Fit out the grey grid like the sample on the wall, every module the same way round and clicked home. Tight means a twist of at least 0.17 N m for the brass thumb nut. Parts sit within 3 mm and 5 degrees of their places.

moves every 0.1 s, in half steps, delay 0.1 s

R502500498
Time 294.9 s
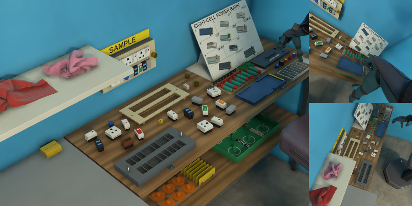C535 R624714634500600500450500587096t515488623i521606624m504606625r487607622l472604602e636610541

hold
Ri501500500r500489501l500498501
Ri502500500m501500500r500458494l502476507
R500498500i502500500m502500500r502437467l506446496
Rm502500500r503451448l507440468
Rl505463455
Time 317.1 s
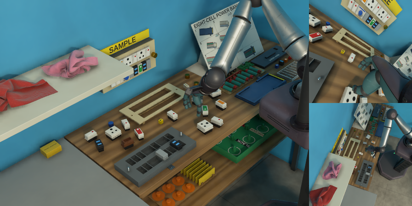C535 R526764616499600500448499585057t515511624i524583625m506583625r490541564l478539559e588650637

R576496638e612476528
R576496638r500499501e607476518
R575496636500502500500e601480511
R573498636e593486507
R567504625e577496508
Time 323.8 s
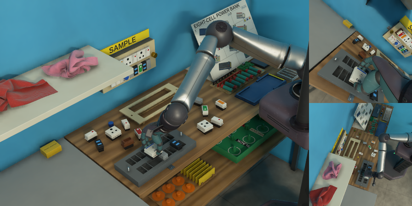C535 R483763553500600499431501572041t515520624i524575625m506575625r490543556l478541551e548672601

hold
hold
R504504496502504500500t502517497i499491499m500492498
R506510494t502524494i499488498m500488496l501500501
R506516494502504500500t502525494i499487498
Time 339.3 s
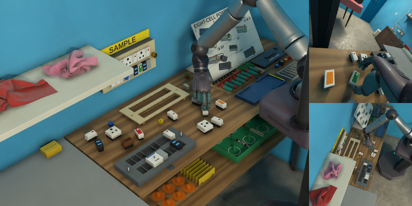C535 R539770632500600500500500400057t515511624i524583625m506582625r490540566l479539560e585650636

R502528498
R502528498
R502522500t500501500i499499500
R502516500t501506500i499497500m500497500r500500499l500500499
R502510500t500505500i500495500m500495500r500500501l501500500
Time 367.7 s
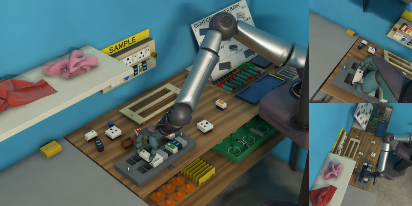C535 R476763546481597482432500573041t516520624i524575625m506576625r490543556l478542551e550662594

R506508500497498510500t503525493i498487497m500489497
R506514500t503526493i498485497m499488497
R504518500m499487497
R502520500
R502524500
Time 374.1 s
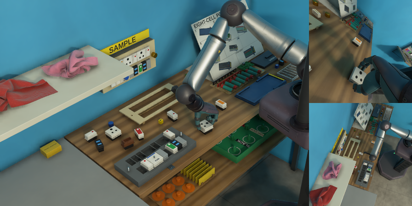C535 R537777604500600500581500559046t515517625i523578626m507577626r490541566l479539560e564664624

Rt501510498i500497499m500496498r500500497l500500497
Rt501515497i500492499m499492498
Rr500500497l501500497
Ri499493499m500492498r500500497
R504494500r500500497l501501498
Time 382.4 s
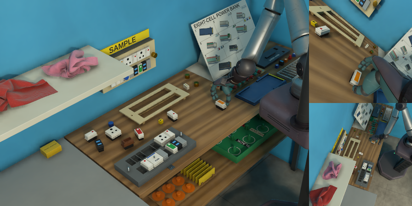C535 R558774643500600500437500578058t514511624i524583625m506583625r490540566l478539560e616645645

R502514498t501506500i500497500m500497500r500500499l501500499
R502510498t500505500i500495500m500495500r499500500l501500500
Rt500511500i500488500m500488500r500500501
R502504500t500502500i500499500m500498500r500500501
Rt500508499i500497499m500497499r500500498l500500499
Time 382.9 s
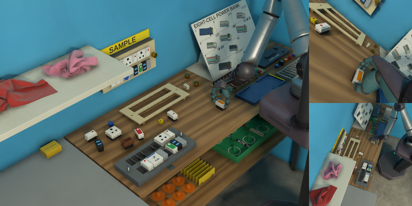C535 R558777643500600500437500578043t515518625i524575626m506575626r490540566l479539560e614649648

Rt501513498i499496499m500496498r500500497l500500497
Rt501514497i499494499m500493498r500500497l501500497
Rt501514497i499492499m500492498r500500497
Rr500500497l501501497
R502494498r500500497
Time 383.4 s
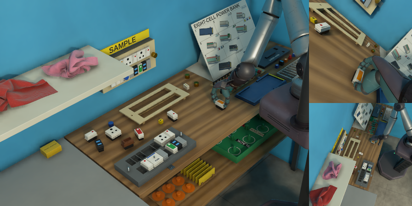C535 R558778643500600500437500578041t515520624i523576625m506576625r490540563l479539557e614650648

R502474498r500500497l500500498
R500448496r500501497l500500498e514446463
R489416489e512414433
R475398473e501396406
R449398451r500501498l500501498e476400393
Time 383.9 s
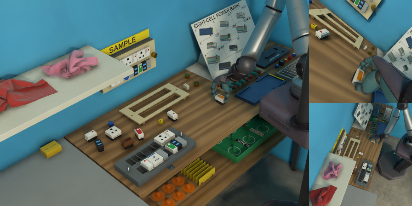C535 R558770642500600500437500578041t515520624i523575625m506576625r490541558l479540553e616642642

R428410430e456420396
R413420417e449440407
R407426413i500493499r499501499l500501499e454456418
R407428411e462468432
R409430411500498500500
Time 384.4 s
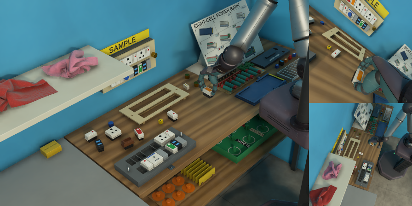C535 R540749626500600500437500578041t515520624i524575625m507576625r490542556l478542551e608625621

R409430411
R411430411498498500500
R411430411498498500500
R411430411498496500500
R409430413500494500500
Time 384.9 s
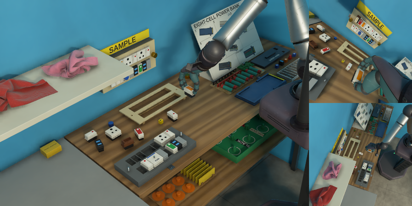C535 R519733606500600500436500577041t515520624i524575625m507576625r490542556l478542551e601622611

R411432415500492502500
R420438422500492502500
R432446432
R449458447500496500500
R462468460500496500500
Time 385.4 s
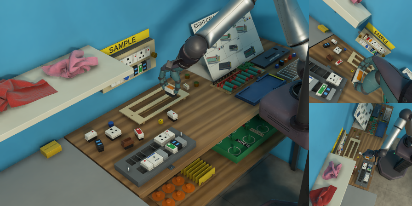C535 R502721590500600500432500574041t515520624i524575625m507576625r490542556l478542551e591624607

R479480477
hold
hold
hold
hold
R502504500e498508504
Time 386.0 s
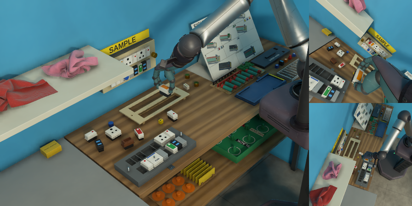C535 R497717585500600500431500572041t515520624i524575625m507576625r490542556l478542551e587626606

R502516500e498520504
R504532500e498534502
R504544500e498544500
R504556498e496552500
R502560498e494556500
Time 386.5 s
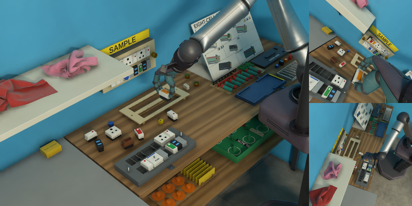C535 R497723585500600500431500572041t515520624i524575625m507576625r490542556l478542551e587631607

R502556498e496556500
R504554500e498554500
R504552500e498552500
R504548500e500550500
R502546498e500550500
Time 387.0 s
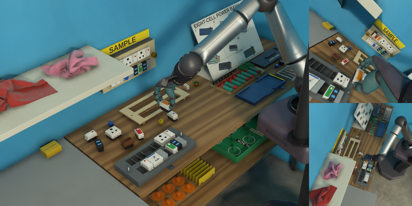C535 R497735585500600500431500572041t515520624i524575625m507576625r490542556l478542551e587643607

R502546498e500552500
R502550500e498554502
R504550500e500552502
R504550500e500552500
R504548498e500552500
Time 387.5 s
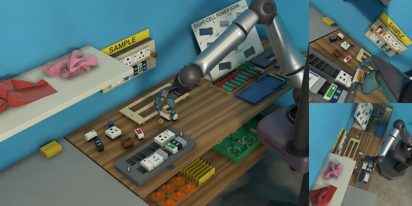C535 R497747585500600500431500572041t515520624i524575625m507576625r490542556l478542551e586654607

R502548500e500552500
R502546500e500552500
R502538500e504548500
R502524498e504536500
R502510500
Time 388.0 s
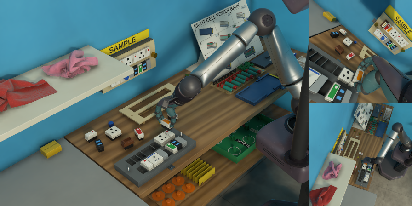C535 R497757585500600500431500572041t515520624i524575625m507576625r490542556l478542551e587666607

R502502500
hold
hold
hold
B499505499
B496517499
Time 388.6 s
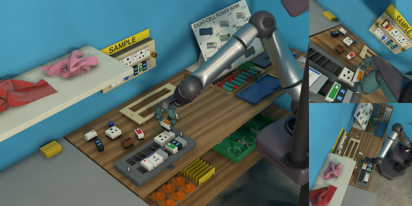C535 R497758585500600500431500572041t515520624i524575625m507576625r490542556l478542551e587668607

B493533499
B491546499
B490553498
B489553498
B490549498
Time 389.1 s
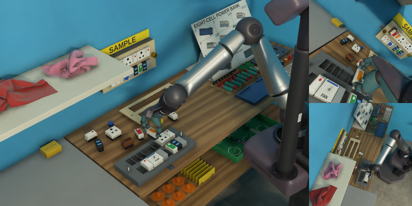C535 R480759571500600500431500573041t515520624i524575625m507576625r490542556l478542551e573668595

B491540498
B494527499
B498511500
hold
hold
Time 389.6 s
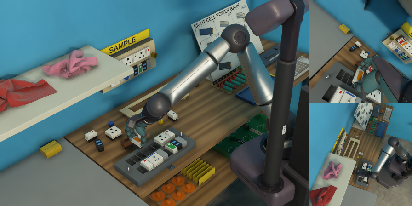C535 R469758561500600500432500573041t515520624i524575625m507576625r490542556l478542551e560668582

hold
hold
hold
hold
hold
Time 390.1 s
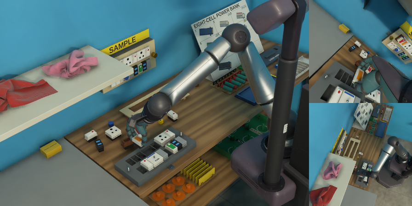C535 R469759562500600500432500573041t515520624i524575625m507576625r490542556l478542551e560668583

R506520502496500498500t502516497i499492499m499491498r500501500
R508538502490502497500t503524495i499488498m499487497
R508544502t503525494
R506534502t502526493i499487497m500486496
R504526500
